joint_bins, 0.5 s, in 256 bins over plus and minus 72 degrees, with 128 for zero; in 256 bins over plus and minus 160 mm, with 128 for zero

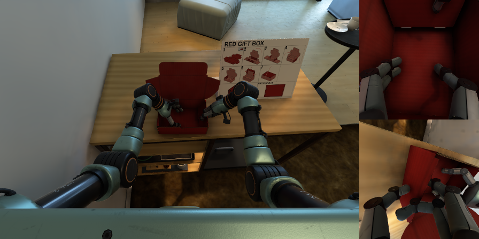R joints 22 1 77 34 -92 -105, 559 -121 877, 10 54 -84, -34 81 48, 5, tips 0 -27 138, 12 14 147, -12 -23 93. L joints 30 -11 58 24 -82 1, 575 2 842, 5 -56 -82, -100 1 -7, 68, tips 0 40 145, 12 -44 147, -12 -46 146. Torso joints 784. Base. Head 0 57. Camera 118 -1 1533, 54 0 -84, 0 -100 0

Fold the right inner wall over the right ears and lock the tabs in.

129 118 131 100 124 130 12 128 128 128 128 128 128 128 132 137 128 128 128 128 128 128 146 128 128 128 128 128 128 128 128 128 128 128 128 128 128 128
